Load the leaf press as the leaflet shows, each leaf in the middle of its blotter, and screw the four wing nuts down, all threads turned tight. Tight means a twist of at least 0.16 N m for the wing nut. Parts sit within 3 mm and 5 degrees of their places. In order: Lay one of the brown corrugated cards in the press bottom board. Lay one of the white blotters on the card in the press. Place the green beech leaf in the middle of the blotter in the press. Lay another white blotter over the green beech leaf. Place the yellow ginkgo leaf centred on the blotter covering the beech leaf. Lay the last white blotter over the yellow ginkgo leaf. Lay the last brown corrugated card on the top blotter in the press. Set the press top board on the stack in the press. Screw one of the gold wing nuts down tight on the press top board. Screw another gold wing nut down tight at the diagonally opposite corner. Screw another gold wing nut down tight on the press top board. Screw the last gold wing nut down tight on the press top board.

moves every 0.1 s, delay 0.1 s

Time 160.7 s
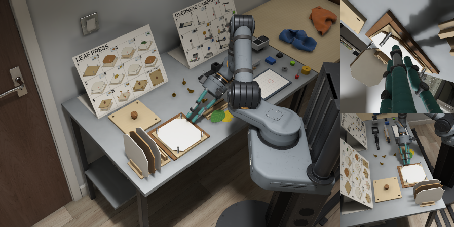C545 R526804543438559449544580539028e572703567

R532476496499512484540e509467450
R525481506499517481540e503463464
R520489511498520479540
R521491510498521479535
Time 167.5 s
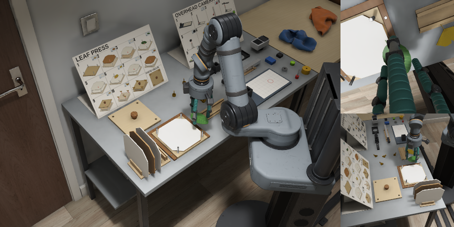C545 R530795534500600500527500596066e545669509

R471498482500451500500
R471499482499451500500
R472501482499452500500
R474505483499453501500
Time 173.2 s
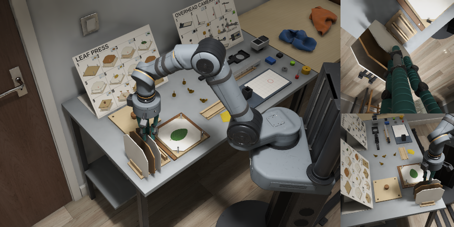C545 R481774488500600499578500562024e530670474

hold
hold
hold
hold
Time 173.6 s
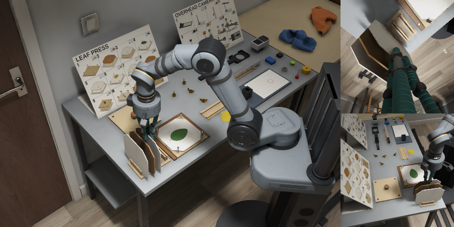C545 R481774488500600499578500562013e530670474

hold
hold
hold
hold
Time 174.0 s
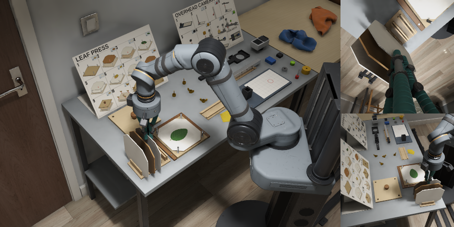C545 R481774488500600499578500562007e530670474

hold
R500489500
R501478501
R507472506498500503500
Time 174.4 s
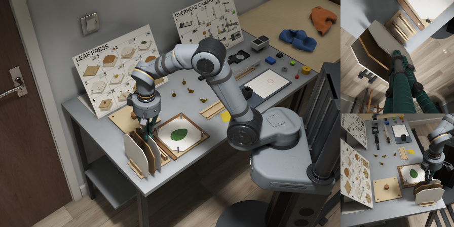C545 R481772488500600499578500562006e531669473

R514474513495500506500e527489504
R522485521491500509500
R528498527489499512500
R530505531488499514500
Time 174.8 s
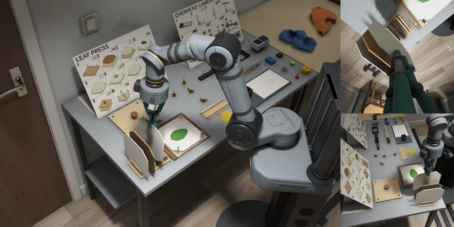C545 R488762494489599490577515562006e545664477

R530507531488500514500
R529509529488499513500
R528511528488499513500
R527512528488499514500
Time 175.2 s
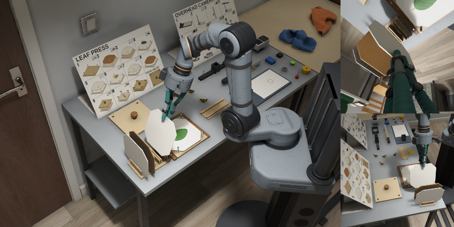C545 R501766508468591473571542557006e552663491

R527513529488499514500
R527515528488498513500
R526516527488498514500
R525517526489499514500
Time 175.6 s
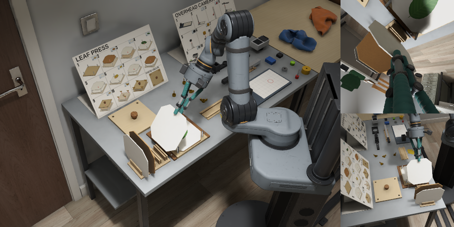C545 R512771518452578459561563549006e556666513

R524519526489500514500
R523520524489500514500
R521520523489499514500
R518519520490499512500
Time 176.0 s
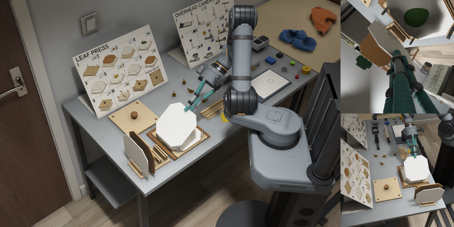C545 R522779529437557447544582536006e568681546

R514517516492500510500
R509512510495500507500
R505507506497500504500
R502504502
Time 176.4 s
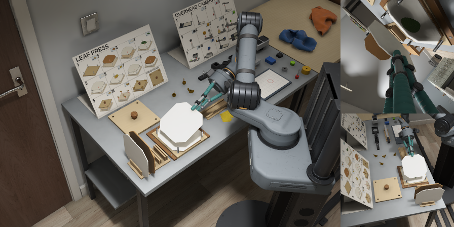C545 R528786536430539441530592525006e578699565

hold
R500500500
hold
R500501500
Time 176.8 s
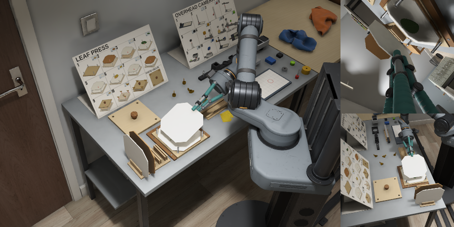C545 R529787537429538440529593525006e579701566

R498507499
R496515498
R495519498499500500500
R496519498
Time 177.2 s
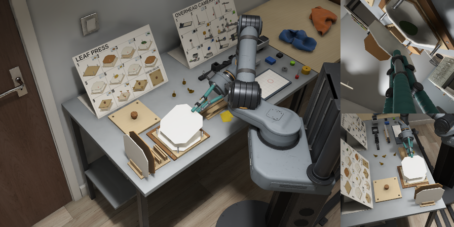C545 R528790536429538440529593524006e579704567

R497514498
R498509498
R498506499
R498505499500500500519
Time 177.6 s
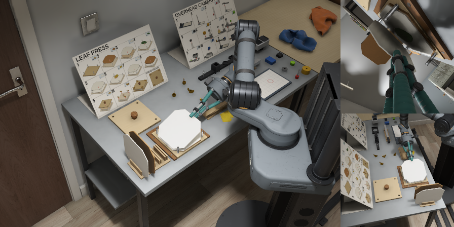C545 R527796536429537440529593524006e578710569

hold
hold
hold
hold
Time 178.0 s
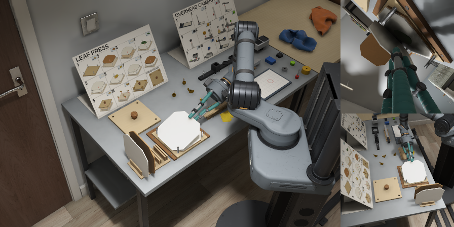C545 R526797535429537440529593524021e578711569

hold
R500500500501500500500
R501502501502500498500
R502506502504500495500
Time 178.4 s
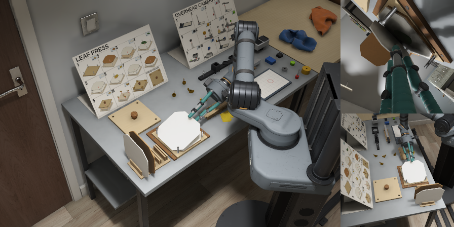C545 R526797535430538440529593525026e578711569

R503510502506500492500
R503512503508500491500
R503514502509500491500
R502514502508500491500
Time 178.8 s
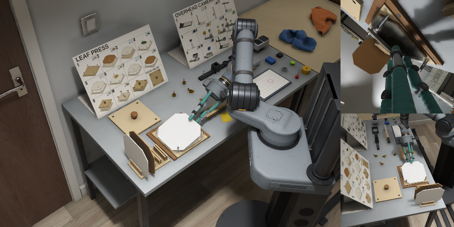C545 R528803536435553445541585534026e575705565

R501510501506500493500
R501507501504500495500
hold
R500501500501500499500
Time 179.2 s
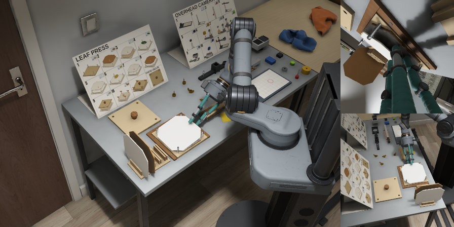C545 R528806537440561449547579539026e572703562

R500500500
hold
R501500501
R504500503
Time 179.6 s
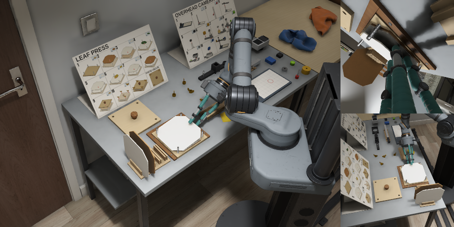C545 R528806537440562449547579540026e572702561

R507500506
R508496507
R508490506500500500540
R510482506501502497540
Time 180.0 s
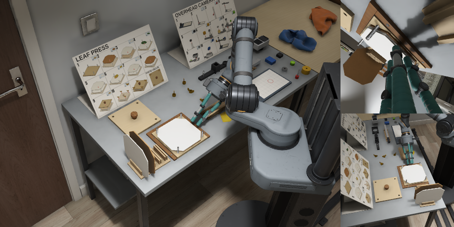C545 R531805539440562449547579540026e574702562

R513478507502504493540
R520483509504507488540
R525492511505509485533
R528496513505511483500
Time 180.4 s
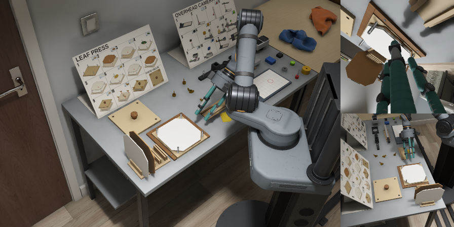C545 R538797543445571457560570539051e576690556

R529496513505511482500
R529496512505511481500
R529497512506511481500
R529497513506511481500
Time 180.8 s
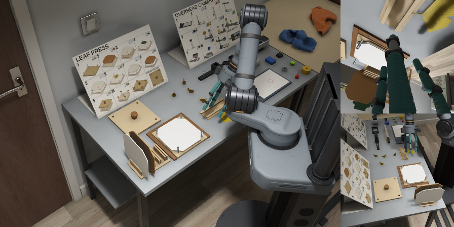C545 R551796548460587471582548531071e576679544

R528498512506511482500
R526503511506511482500
R524508510507511482500
R521513509508511484500
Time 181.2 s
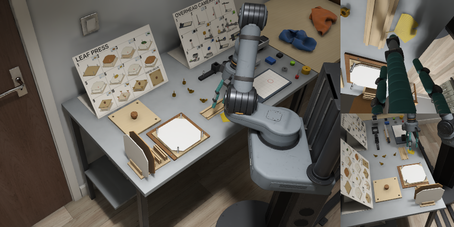C545 R564796553484598486597519517071e571673534

R517516508508511485500
R512515506507509488500
R506512504505506492500
R503506501
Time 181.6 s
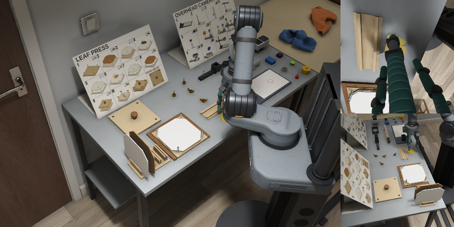C545 R569802556498600497600502505071e568674533

R501502500501500499500
hold
hold
R500509500
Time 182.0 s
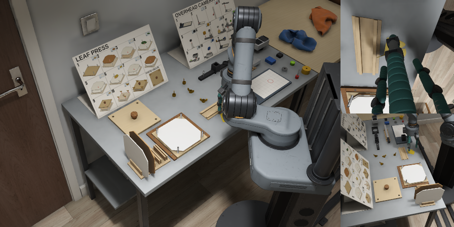C545 R570803556500600498600500504071e568675533

R500517500
R500517500500499500500
R499513500
R499510500
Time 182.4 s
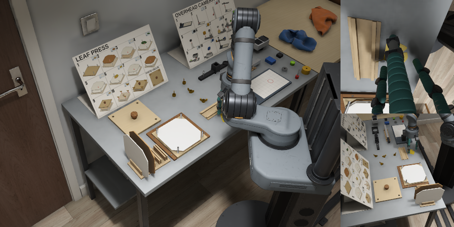C545 R570809556500600498600500505071e568678537

R500509499
R500508500
R500507500
hold
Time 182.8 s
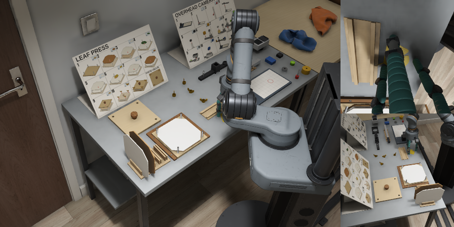C545 R569813556500600498600500505071e568682540

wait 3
R500500499
hold
R500501500
hold
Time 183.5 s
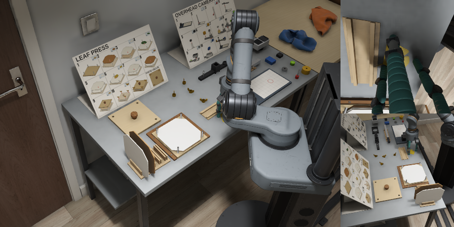C545 R569813556500600498600500505071e568682540

hold
R500502500
hold
hold
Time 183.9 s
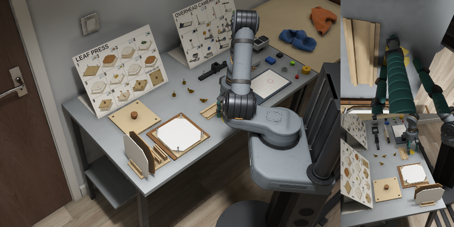C545 R570813556500600499600500505071e568682540

R501501500
R502501501
R503501501
R503501501
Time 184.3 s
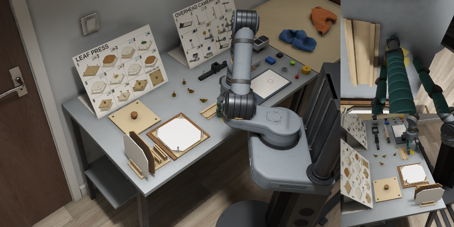C545 R570813556500600499600500506070e568682540

hold
hold
hold
R500500499
hold
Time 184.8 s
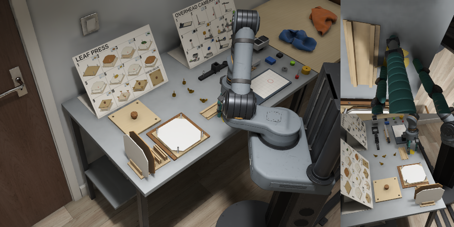C545 R570813556500600499600500506071e569682541

R498500499
R497500498
hold
R499500499
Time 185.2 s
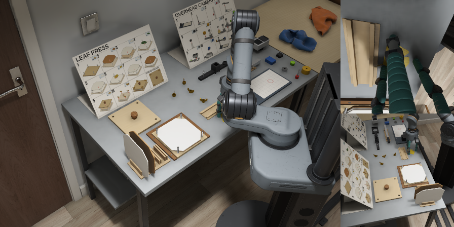C545 R570813556500600498600500505071e568682540

hold
hold
R499500500
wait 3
R501499500
R502499501
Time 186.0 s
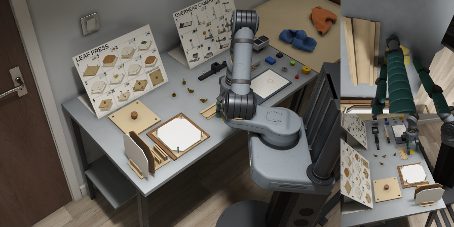C545 R569813555500600498600500505071e568682540

hold
hold
hold
R501501500
hold
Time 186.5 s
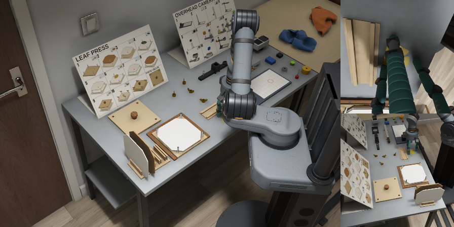C545 R570813556500600498600500505071e568682540

R501501501
hold
hold
hold
R499500500
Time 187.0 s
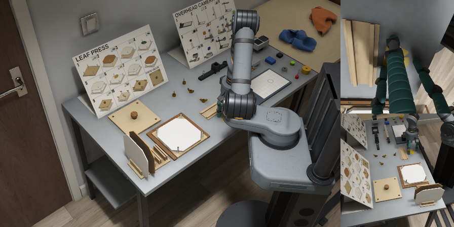C545 R570813556500600498600500505071e568682540

hold
hold
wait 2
R500500500500501500495
hold
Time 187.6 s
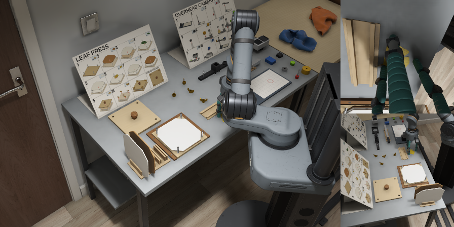C545 R570813556500600498600500505071e568682540

R500500500500500500500
hold
hold
hold
R500494500
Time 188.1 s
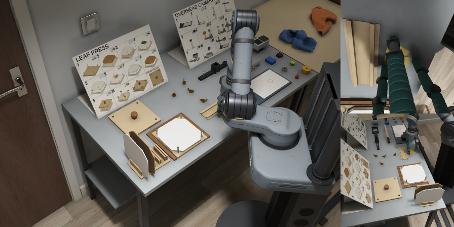C545 R570813556500600498600500505066e568682540

R500489500
R500492499
hold
hold
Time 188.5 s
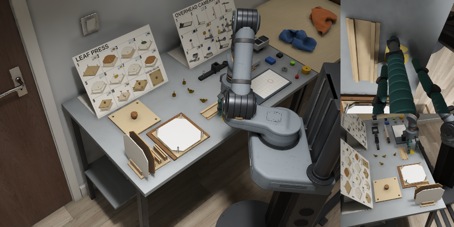C545 R570810556500600498600500505066e568680538

hold
R500504501500500500503
R500508500
R500508500
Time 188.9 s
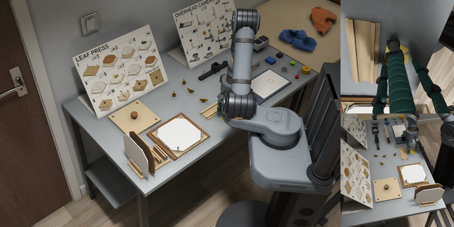C545 R570811556500600498600500505068e568680539

R500505501
R500503500
R500501500
hold
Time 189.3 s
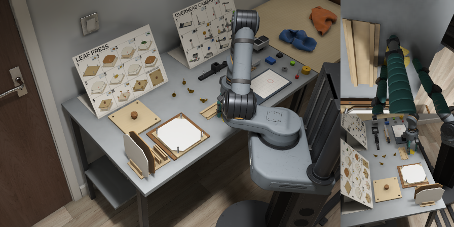C545 R570813556500600498600500505069e568682540

hold
R500500500
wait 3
R500499500
hold
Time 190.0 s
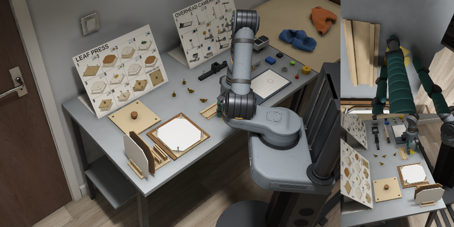C545 R570813556500600498600500505069e568682540

hold
hold
hold
R500500501
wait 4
R500501500
hold
hold
